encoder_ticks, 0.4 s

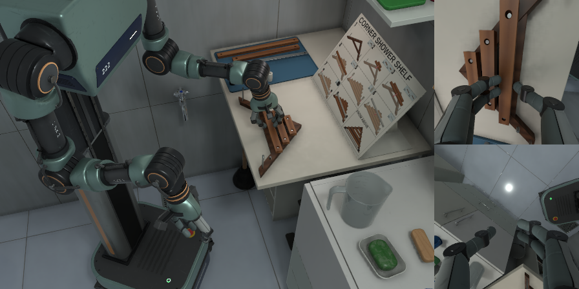R joints -10 2 127 -1 -103 -161, 398 -254 164, 24 -5 -97, -92 32 -25, 36, tips 0 -27 145, 12 26 147, -12 26 147. L joints -3 2 98 -6 -84 29, 443 281 40, 18 14 -97, -86 -46 -22, 19, tips 0 20 145, 12 -17 145, -12 -17 146. Torso joints 905. Base. Camera 663 -711 1098, -26 60 -75, 94 34 -5
1937,2066,3495,2032,874,215,36,0,-27,145,12,26,147,-12,26,147,2014,2073,3161,1983,1088,2378,19,0,20,145,12,-17,145,-12,-17,146,905,0,0,2048

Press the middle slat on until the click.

1936,2067,3497,2032,874,215,36,0,-27,145,12,26,146,-12,26,146,2060,2106,3143,2081,980,2378,29,0,23,145,12,-22,146,-12,-22,146,905,0,0,2048
